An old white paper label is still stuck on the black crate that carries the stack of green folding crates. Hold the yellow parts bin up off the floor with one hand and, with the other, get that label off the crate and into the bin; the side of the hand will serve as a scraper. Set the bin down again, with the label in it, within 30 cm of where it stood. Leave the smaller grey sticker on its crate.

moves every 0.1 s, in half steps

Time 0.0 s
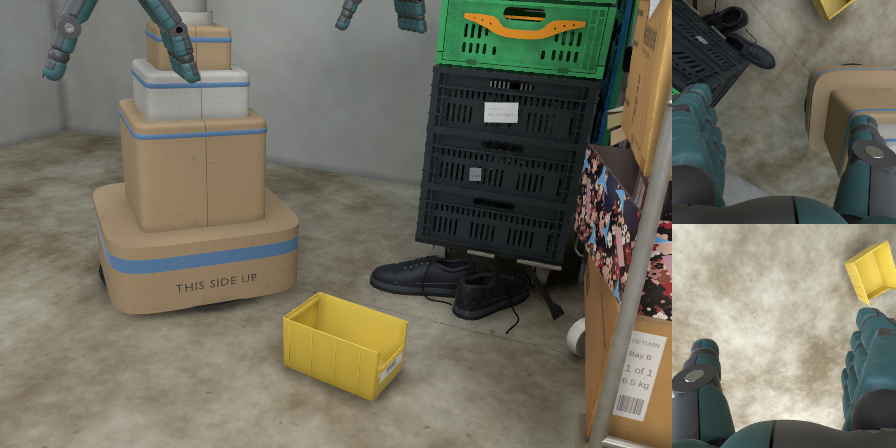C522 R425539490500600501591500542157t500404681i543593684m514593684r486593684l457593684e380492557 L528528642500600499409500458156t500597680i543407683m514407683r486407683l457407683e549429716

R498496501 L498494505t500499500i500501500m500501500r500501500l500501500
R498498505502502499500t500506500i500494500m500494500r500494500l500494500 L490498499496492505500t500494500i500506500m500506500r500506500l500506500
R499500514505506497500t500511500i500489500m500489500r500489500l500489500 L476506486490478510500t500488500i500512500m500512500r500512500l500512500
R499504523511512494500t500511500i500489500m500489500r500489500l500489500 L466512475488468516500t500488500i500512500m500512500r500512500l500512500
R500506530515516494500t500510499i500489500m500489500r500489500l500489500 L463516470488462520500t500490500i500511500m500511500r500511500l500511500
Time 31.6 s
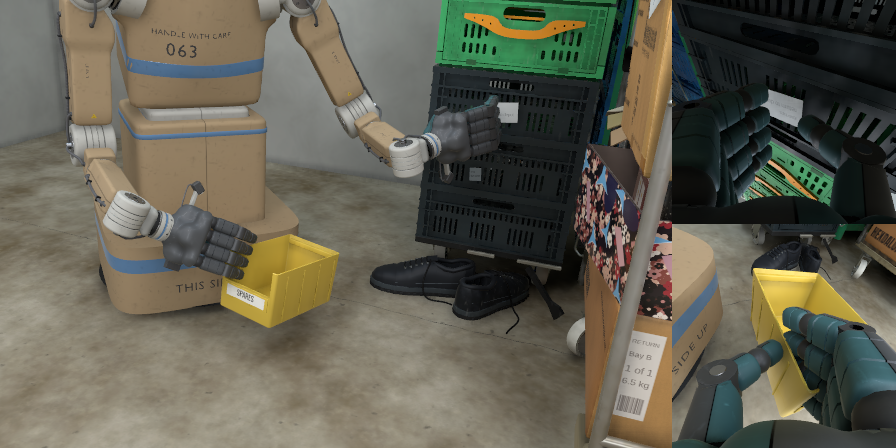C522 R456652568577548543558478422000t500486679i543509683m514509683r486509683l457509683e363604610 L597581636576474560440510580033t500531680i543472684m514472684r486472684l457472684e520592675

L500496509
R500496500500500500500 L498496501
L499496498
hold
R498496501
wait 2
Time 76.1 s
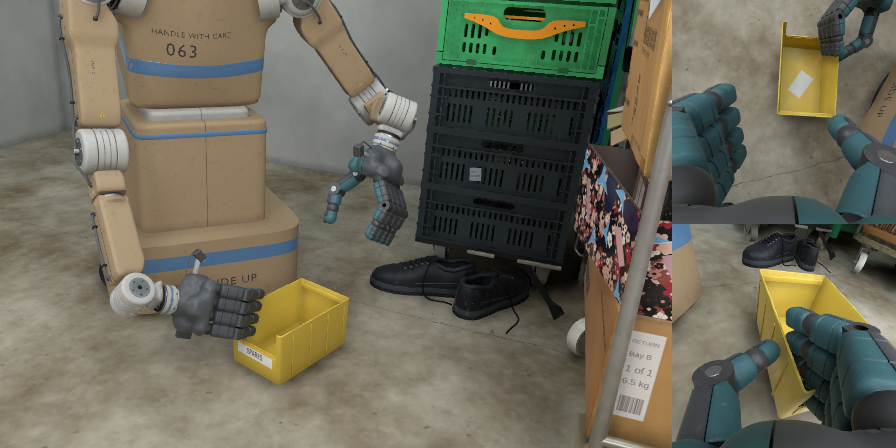C522 R461683562581535547556479419008t500480679i543514683m514514683r486514683l457514683e379599580 L520632577470589465418495557106t500568680i543436683m514436683r486436683l457436683e529584682

Rt500481501i500515500m500517500r500515500l500515500
R501494502t500479501i500516501m500517501r500516501l500516501
Rt500479501i500518501m500518501r500518501l500518501
Rt500478501i500520501m500520501r500520501l500520501
Rt500480500i500521500m500521500r500521500l500521500
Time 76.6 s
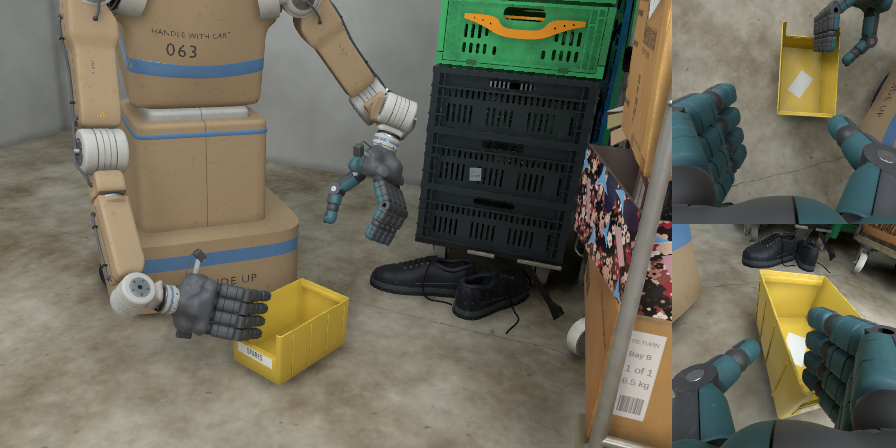C522 R461683562581535547556479419061t500454681i543540684m514540684r486540684l457540684e379599580 L520632577470589465418495557106t500568680i543436683m514436683r486436683l457436683e529584682

Rt500487500
Rt500494500
hold
Rt500499500
Ri500501500m500501500r500501500l500501500
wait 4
R498492501
R493480499498500496500
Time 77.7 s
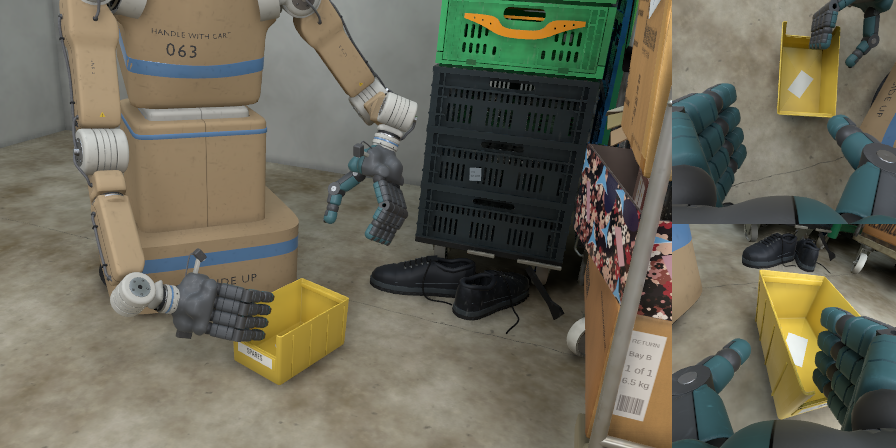C522 R461683562581535547556479419081t500445681i543552684m514552684r486552684l457552684e379599580 L520632577470589465418495557106t500568680i543436683m514436683r486436683l457436683e529584682

R487466500
R482446496
R478430494
R474426489
R466432484
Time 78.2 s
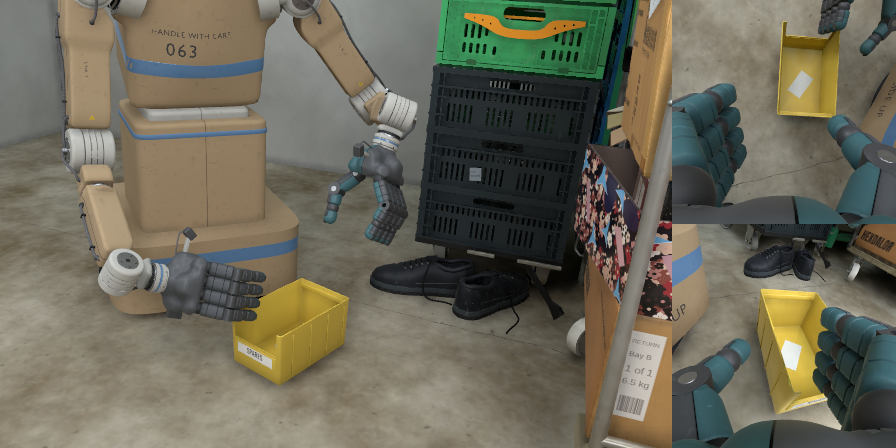C522 R456668560581535546555478420081t500445681i543552684m514552684r486552684l457552684e367602591 L520632578470589465418495557106t500568680i543436683m514436683r486436683l457436683e529584683

R459438479
R454442477
R452446474
R452448474
R461458478
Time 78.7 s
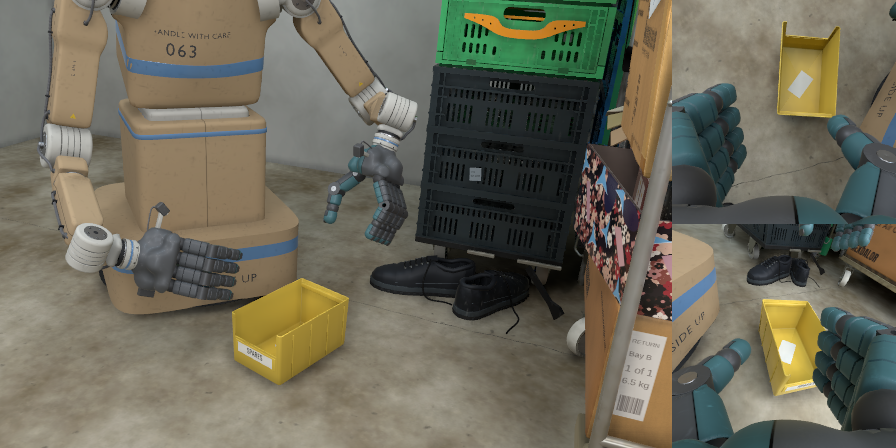C522 R444653553582535546555478419081t500445681i543552684m514552684r486552684l457552683e354601592 L520632577470589465418495557106t500568680i543436683m514436683r486436683l457436683e529584682

R472470486
R487484493
R496494497
hold
hold
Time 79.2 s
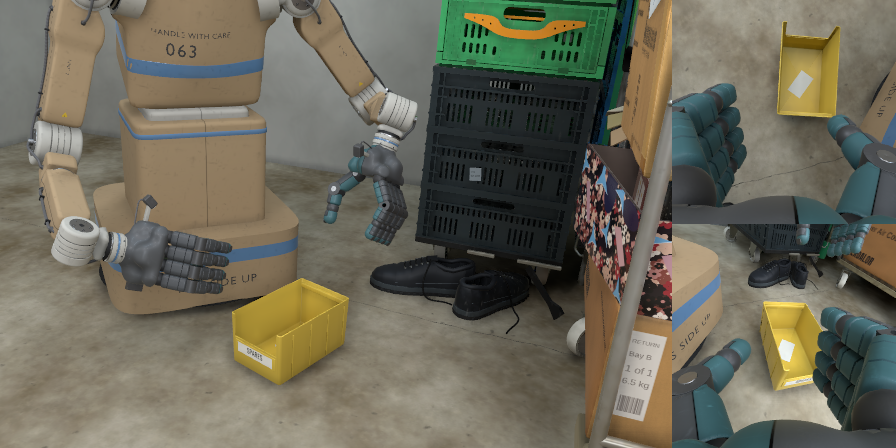C522 R440650551582534546555478419081t500445681i543552683m514552684r486552684l457552684e350600590 L520632578470589465418495557106t500568680i543436683m514436683r486436683l457436683e529584682

hold
hold
hold
hold
hold
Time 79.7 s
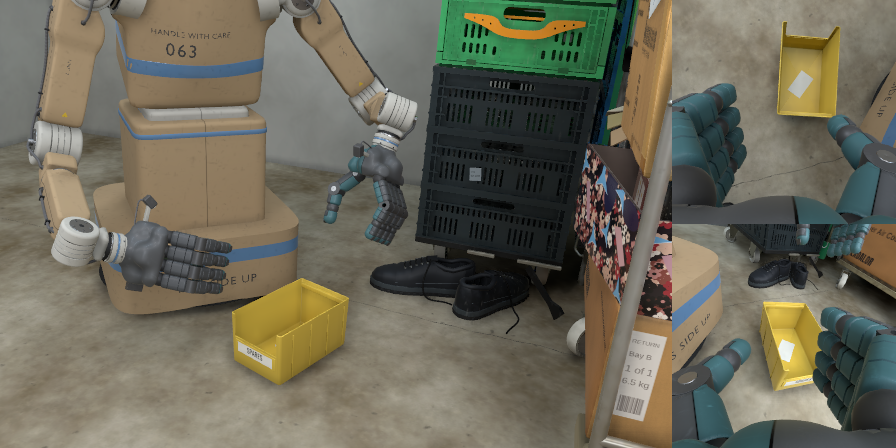C522 R440650551582534546555478419081t500445681i543552684m514552684r486552684l457552684e350600590 L520632577470589465418495557106t500568680i543436683m514436683r486436683l457436683e529584682

hold
hold
hold
hold
hold
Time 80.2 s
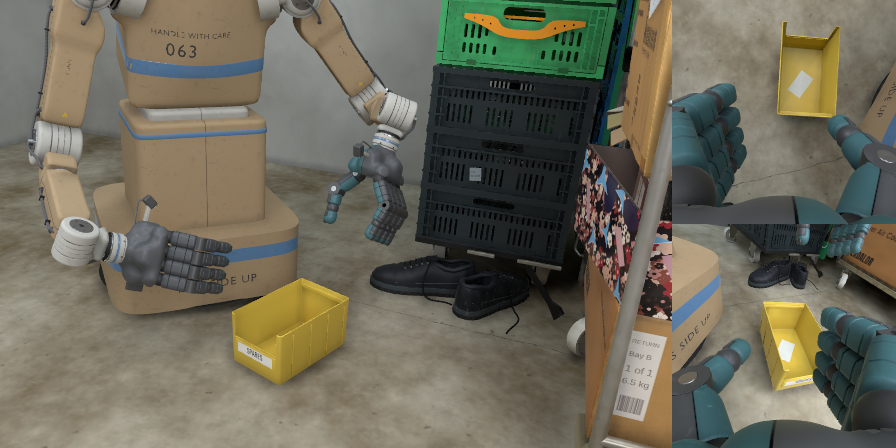C522 R440650551582534546555478419081t500445681i543552684m514552684r486552684l457552684e350600590 L520632577470589465418495557106t500568680i543436683m514436683r486436683l457436683e529584682

done
